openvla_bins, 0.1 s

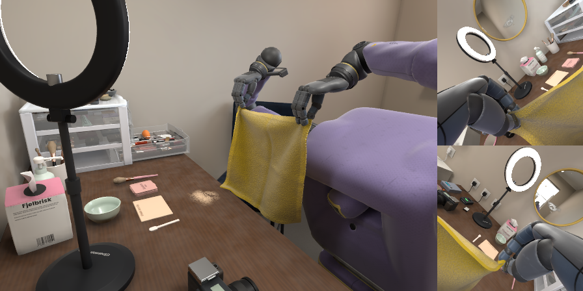R 74 -137 859, -23 96 14, -77 -9 -63, 0, tips 14 35 105, 26 43 106, 7 43 106. L 205 -63 634, -27 94 20, 90 17 40, 0, tips 16 -32 106, 26 -43 107, 7 -43 107. Camera 420, 1 -95 -30

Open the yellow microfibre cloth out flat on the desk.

125 138 130 128 128 128 0 128 128 128 128 128 128 128 128 128 125 138 130 128 128 127 0 128 128 128 128 128 128 128 128 128
